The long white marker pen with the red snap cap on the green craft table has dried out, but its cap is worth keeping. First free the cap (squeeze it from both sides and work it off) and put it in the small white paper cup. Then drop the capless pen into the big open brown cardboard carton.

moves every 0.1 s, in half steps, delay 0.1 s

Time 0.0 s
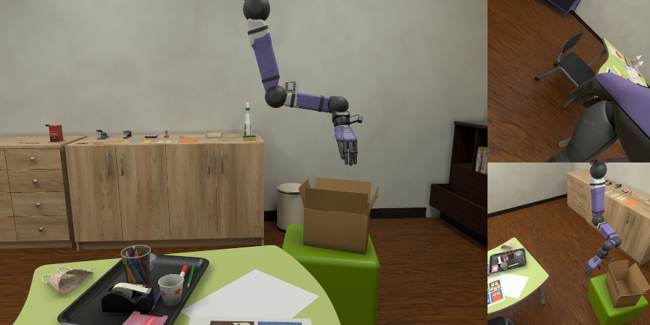C512 R602574607500600500504500400093t515490622i521603619m504605623r487605619l472601598e534514660

hold
B500495500
B500484500
B500473500
B500472500
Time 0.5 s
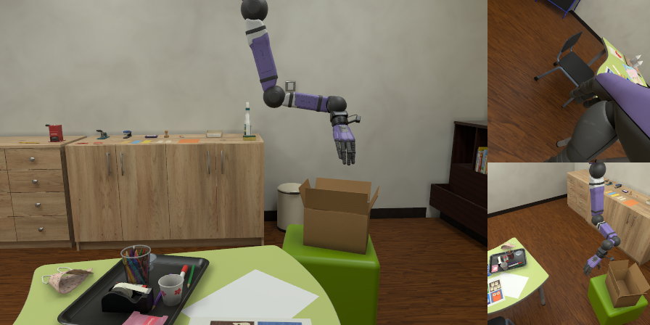C512 R598574607500600500504500400093t515490622i521603619m504605623r487605619l472601598e532514660

B500482500
hold
hold
hold
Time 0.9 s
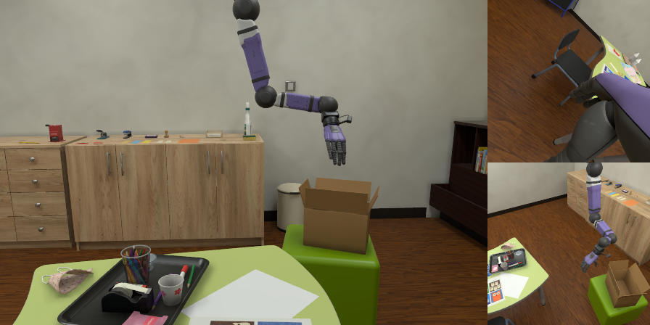C512 R591574606500600500504500400093t515490622i521603619m504605623r487605619l472601598e523514660

hold
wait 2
Ri499500500m500497500
Ri498500500m500484501r500487503l500496502
Ri496500500m500454490r500461499l501477507
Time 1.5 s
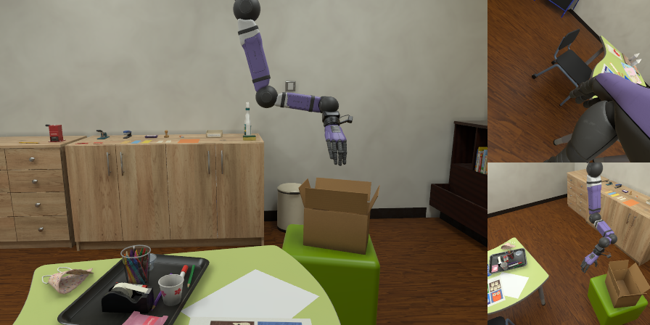C512 R591574606500600500504500400093t515490622i521603619m504604623r487605619l472601598e524514660

Ri495500500m501444474r502437478l506450499
Rm503453465r503445462l509443479
Rr503468462l507459471
Rl504481475
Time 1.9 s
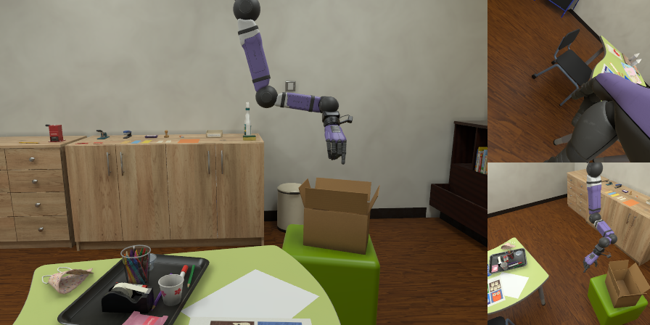C512 R591574606500600500504500400069t515490622i516603619m505545600r489542602l477552599e524514660

Rm500498495l502495490
R500500497t500503500i500498501m500499498r500499496l503497492
R497492471499510496500t500511500i500490503
R491480440499522490500t500512500i500489503
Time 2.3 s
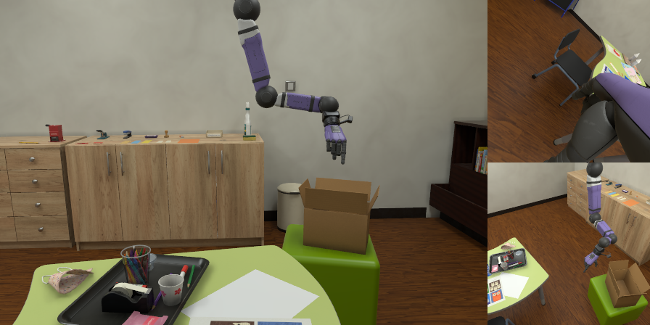C512 R591574606500600500504500400064t515491622i515603619m506537587r491532579l480533574e524514660

R488472417500528487500t500510499i500490501l501500499
R484472412498530488500t500510494i499490493
R477472410497532487500t500511487i501487484
R471470409497532487500t500510487i501489485
